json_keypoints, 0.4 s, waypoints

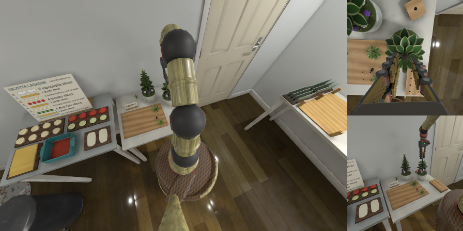R 451 -475 301, 1 -1 -100, -55 -84 0, 25. Base. Camera 13 128 959, 27 -43 -86, -84 -54 0
{"arm": {"points": [449.9, -474.6, 420.8, 462.8, -456.5, 300.8, 438.3, -494.0, 300.8]}, "base": [0.0, 0.0, 0.000]}

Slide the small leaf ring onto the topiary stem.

{"arm": {"points": [447.5, -470.9, 459.1, 471.0, -435.5, 339.1, 424.6, -506.5, 339.1]}, "base": [-0.1, -0.1, 0.000]}
